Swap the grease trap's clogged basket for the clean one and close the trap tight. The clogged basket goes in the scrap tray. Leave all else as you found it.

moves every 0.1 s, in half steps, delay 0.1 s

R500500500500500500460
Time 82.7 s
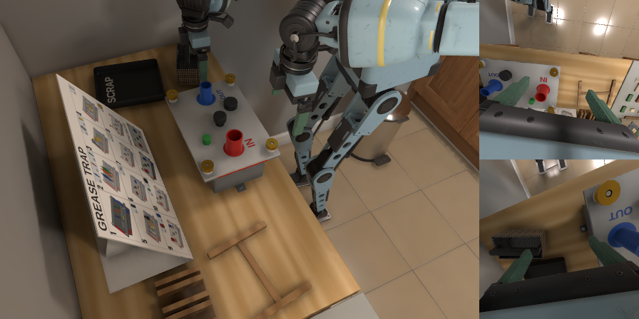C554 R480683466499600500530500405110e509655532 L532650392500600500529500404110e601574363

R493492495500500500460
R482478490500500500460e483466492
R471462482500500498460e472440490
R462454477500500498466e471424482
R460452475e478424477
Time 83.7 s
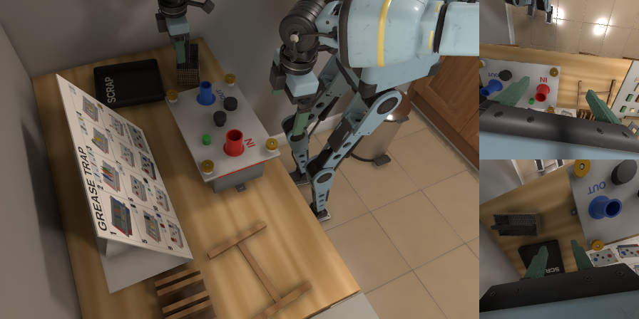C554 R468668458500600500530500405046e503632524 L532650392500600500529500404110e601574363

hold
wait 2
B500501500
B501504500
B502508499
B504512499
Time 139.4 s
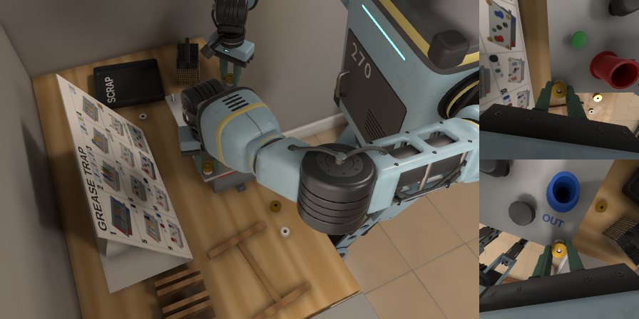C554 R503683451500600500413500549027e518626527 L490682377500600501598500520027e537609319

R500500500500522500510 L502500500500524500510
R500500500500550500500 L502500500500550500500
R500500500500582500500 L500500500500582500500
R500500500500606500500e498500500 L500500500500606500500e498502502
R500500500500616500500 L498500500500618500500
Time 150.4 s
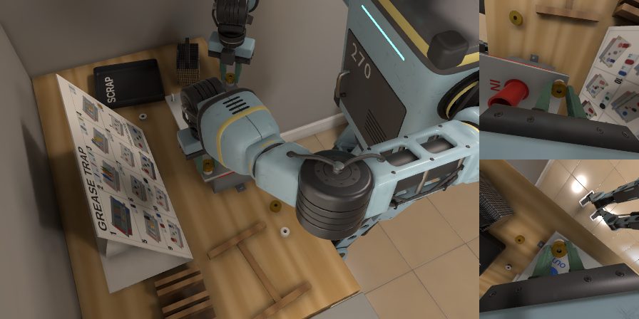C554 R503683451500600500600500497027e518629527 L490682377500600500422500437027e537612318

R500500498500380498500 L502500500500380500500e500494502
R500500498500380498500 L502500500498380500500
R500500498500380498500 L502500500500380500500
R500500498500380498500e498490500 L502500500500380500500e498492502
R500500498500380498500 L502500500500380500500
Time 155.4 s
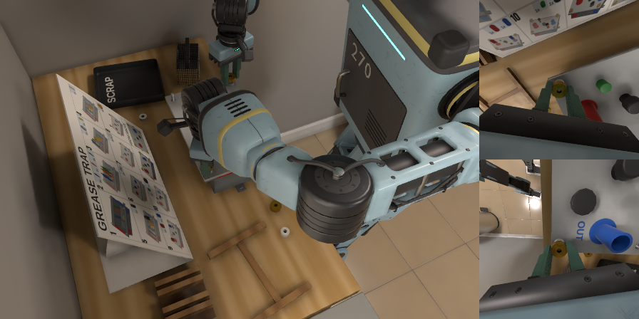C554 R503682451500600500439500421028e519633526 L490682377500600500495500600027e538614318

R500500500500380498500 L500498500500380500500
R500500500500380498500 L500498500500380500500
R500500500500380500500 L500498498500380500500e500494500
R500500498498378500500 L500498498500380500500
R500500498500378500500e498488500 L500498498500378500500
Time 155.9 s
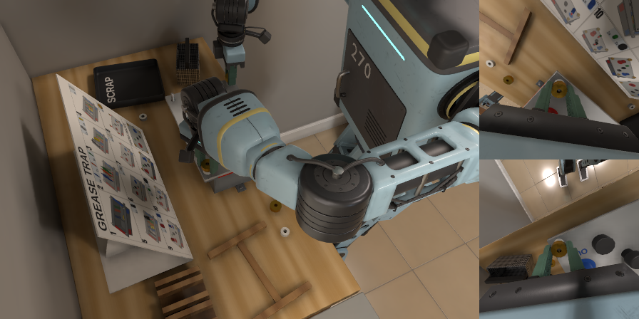C554 R503682451500600500544500410028e519632527 L490682377500600500409500540027e538613318

R500500500500380500500 L500498498498378500500
R500500500500382500500 L500498498498380500500e498492502
R500500500500380500500 L502498498500380500500
R500500498500380500500 L502498498498380500500e500492500
R500500498500380500500 L502498498498380500500
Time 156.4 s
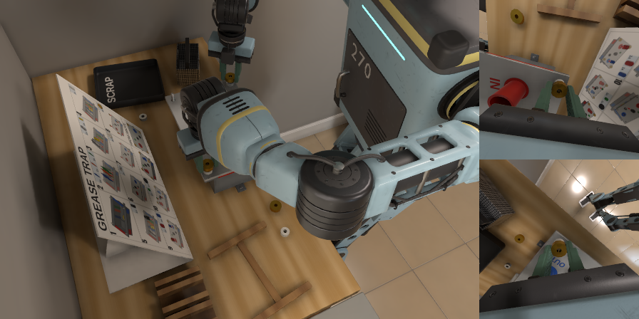C554 R503682451500600500600500500027e518629527 L490682377500600500424500435027e537612318

R500500498500380500500e498488500 L502498498500382500500e500492502
R500500498500380500500 L502498500500382500500
R500500498500380498500 L502498500498380500500
R500500498500380500500 L502498500498380500500e498492500
R500500498500380500500 L502498500500380500500
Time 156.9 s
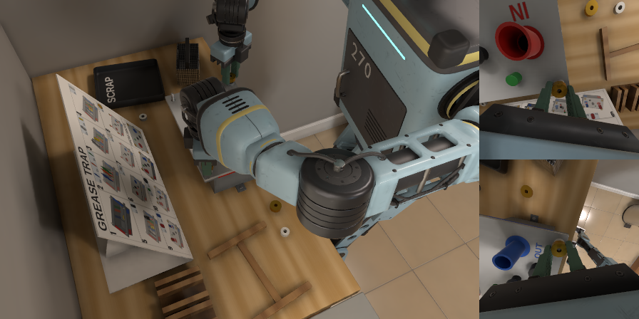C554 R503682451500600500544500590027e518627527 L490682377500600500524500403027e537611319

R500500498500380498500e498490500 L502498500500380500500e500490502
R500500498500380500500 L502498500498380500500
R500500498500380500500 L502498500500380500500
R500500498500384500500 L502498500500384500500e498490502
R500500498500394500500 L502498500500394500500
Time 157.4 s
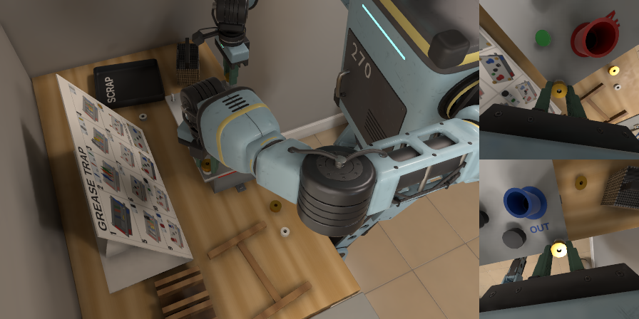C554 R503682451500600500439500580027e518626527 L490682377500600501598500479027e537609319

R500500498500432500500 L502498500500432500500
hold
R500500498500496500500 L500498500500496500500
hold
R500500498500502500510 L500498500500502500510
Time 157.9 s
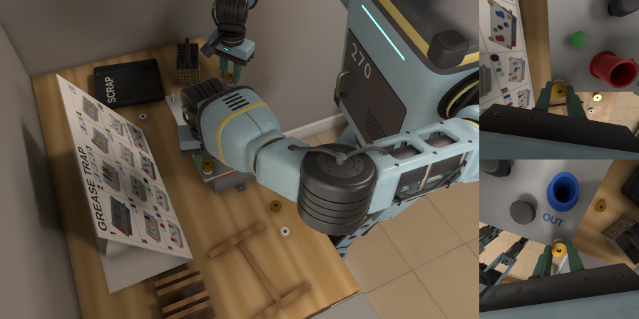C554 R503682451500600500413500549027e518626527 L490682377500600500598500519027e537609319

R500500498500520500500 L500498500500520500500
R500500498500544500500 L500500500500544500500
R500502500500578500500e500498500 L500502500500576498500e498502502
R500500500500604500500 L500500500500604498500
R500500502500618500500 L500498500500616500500
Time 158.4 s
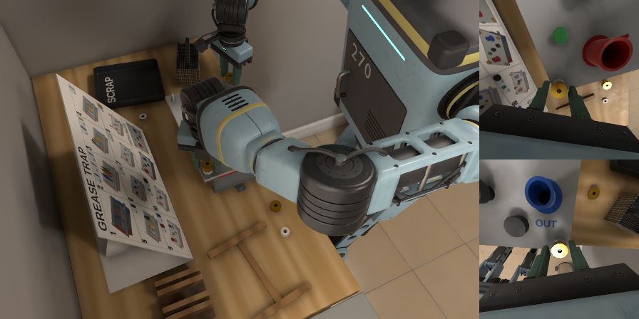C554 R503682451500600500450500586037e518626527 L490681377501600500594500466037e537609319

R500500500500620500500 L502500500500618500500e502504498
R500500500500620500500 L502502500500620500500
R500500500500618500500 L500500500500620500500
R500500500500620500500 L500502500500622500500e500504500
R500500500502620500500 L498498500500620500500
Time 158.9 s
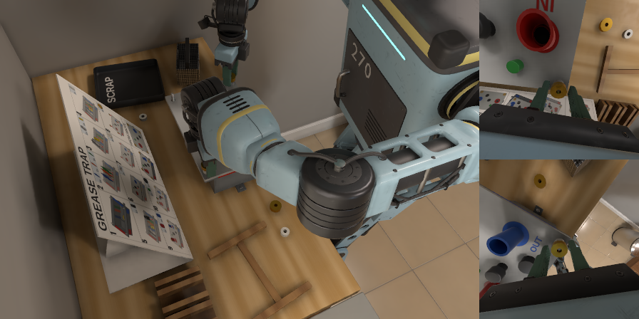C554 R503682451500600499555500583037e518628527 L490682377500600500512500401037e538611319

R500500500502620500500e498500498 L500498500500620500500
R500500500500620500500 L500502500500620498500
R500498500500620500500 L500502500500620498500e498502500
R500500500500620500500 L500500500500620500500
R500502500500620500500 L500498500500620500500
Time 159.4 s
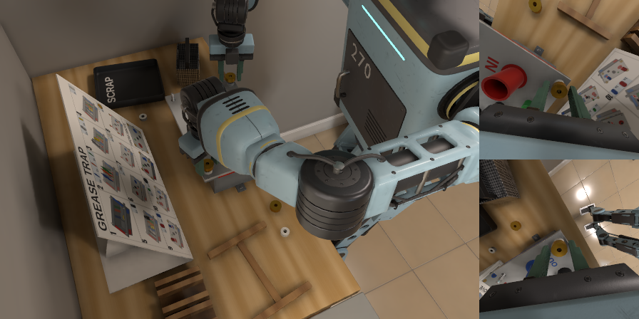C554 R503682451500600500599500487037e518630527 L490682377500600500416500446037e537612318

R500500500500620500500 L500498500500618500500e502500500
R500500500500620500500 L500500500500620500500
R500500500502620500500 L500500500500620500500
R500500500502620500500e500504498 L500502500500620498500e500502500
R500500500500620500500 L498500500500620500500
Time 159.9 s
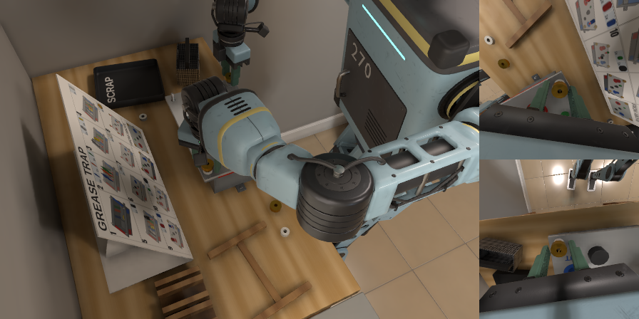C554 R503682451500600500532500405037e519632526 L490682376500600500414500551037e538613318

R500500500500620502500 L500500500502620500500
R502502500500618500500 L502502500500620500500e500502498
R500500500500620500500 L500500500500620500500
R500500500500620500500e500502500 L500498502500618500500
R500500500500616502500 L500500500500616500500
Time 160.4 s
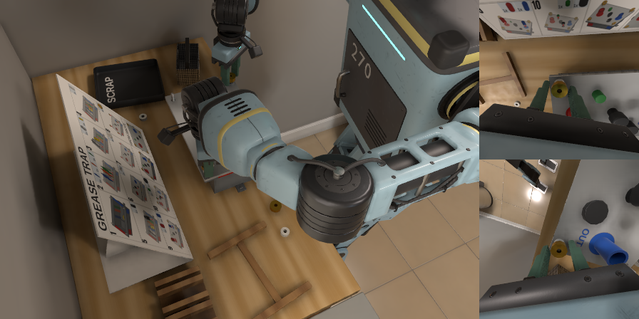C554 R503682451500600500429500429037e519633526 L490682377500600500508500600037e538614318

R500498500500604500500 L500500500500606500500e500498500
R500500500500568500500 L500500500500568500500
R500500500 L498498500500526500500
R500500500500504500500
L500500500
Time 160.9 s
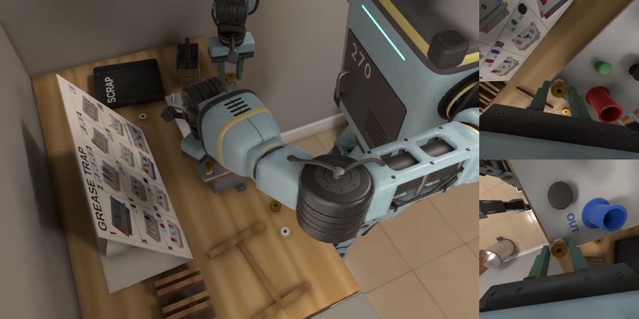C554 R503682451500600500404500473037e519634526 L490681377500600500556500583037e538614318

R500500500500498500486 L500500500500498500486
R500500500500482500500 L500500500500480500500
R500500500500458500500 L500500500500458500500
R500500500500428500500 L500500500500428500500
R500500500500402500500 L500500500500402500500e500496500
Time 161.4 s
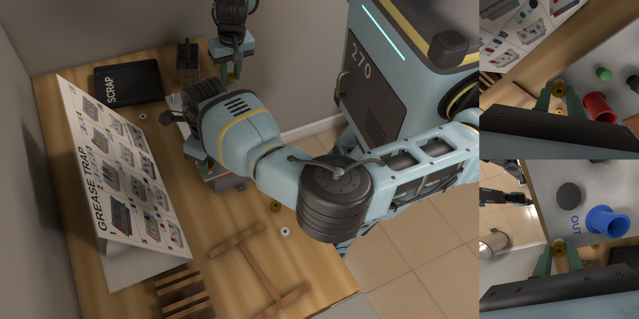C554 R503682451500600500416500446027e519634526 L490681377500600500529500596027e538614318

R500500500500390500495 L500500500500390500495
R500500500500388500500 L500500500500388500500e500494500
R500500500500386500500 L500500500500386500500
R500500500500386500500e498488500 L500500500500386500500
R500500500500386498500 L500500500500386500500
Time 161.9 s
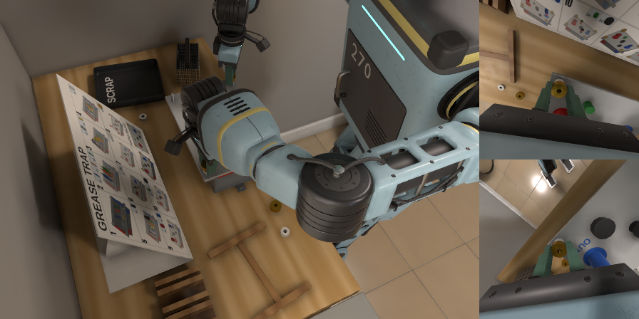C554 R503682451500600500504500400027e519632527 L490681377500600500432500574027e538613318

R500500498500386498500 L500500500500386500500e500494502
R500500498500386500500 L500500500500386500500
R500500498500386500500 L500500500498386500500
R500500498500388498500 L500500500498388500500e498494502
R500500498500388498500 L500500500500388500500
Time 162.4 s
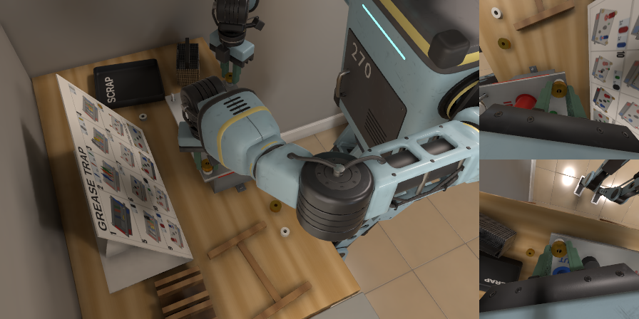C554 R503682451500600500589500454027e519630527 L490681377500600500403500477027e538612318

R500500498500386500500e496488501 L500500500500386500500
R500500498500386500500 L502500500498386500500e500494502
R500500498500386498500 L502500500500388500500
R500500498500388498500 L502500500500388500500e500494502
R500500498500388500500 L500500498498386500500
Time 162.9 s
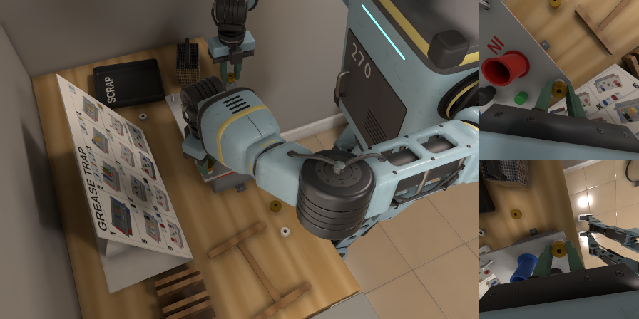C554 R503682451500600500584500555027e518628527 L490681377500600500471500404027e538611318

R500500498498386500500 L500500500500386500500e498494502
R500500498498386500500 L500500500500386500500
R500500500500386500500 L500500500500386500500e500494500
R500498500500386500500 L500498500500386500500
R502496500500388500500 L500496500500388500500e500490500
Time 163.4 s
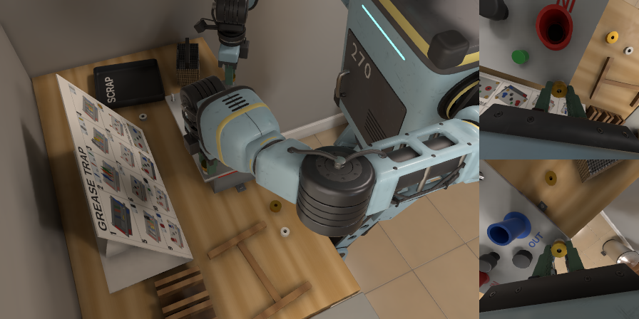C554 R503682451500600500494500600027e518627527 L490681377500600500570500428027e537610319

R500494500500388500500e498486500 L500496500500388500500
R500494500500388498500 L500496500500388500500
R500494500500390498500 L500494498500390502500
R502496500500400500500 L500496498500400500500e500490500
R500496500498436500500 L500496500500436500500
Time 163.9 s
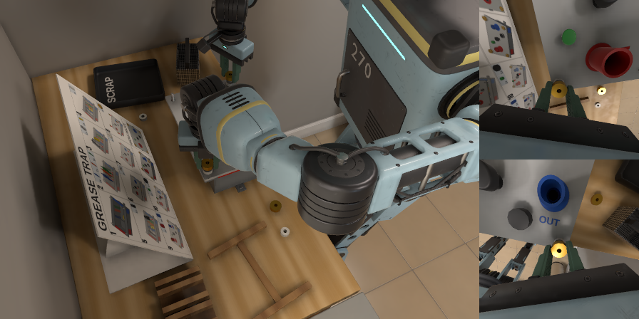C554 R503680451500600500412500548027e517625527 L490680377500600501598500520027e538608319

R500498500500474500500
R500500500500496500500 L502500500500496500500
hold
L500498500
R500490500 L500488500
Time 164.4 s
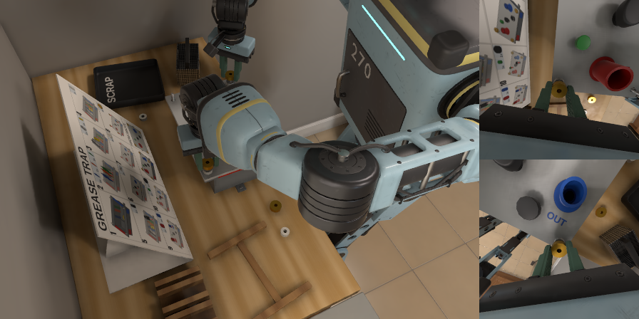C554 R503680451500600500408500538027e517624527 L490680377500600501595500531027e538607319

R498478502 L500478498500502500500
R489472522500512500500 L495472479500522500500
R476476546500526500500 L487474453500548500500
R463500566500536500500 L480500432500568500500
R457534579500542500500 L478536418500580500500
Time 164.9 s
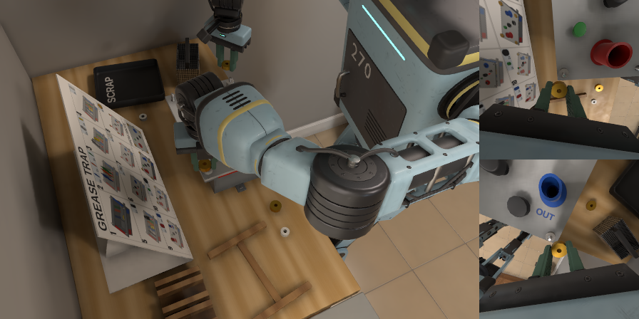C554 R498676459500600500415500553027e523622533 L488675368500600501600500500027e540606314

R460570574500546500500 L481572426500588498500e512540472
R468590557500548500500 L484592442500594500500e506548485
R479598537502546500500 L489598465500592500500e502554498
R487594522502544502500 L495594479500588502500e501552504
R493582511500538502500 L499580490500578502500
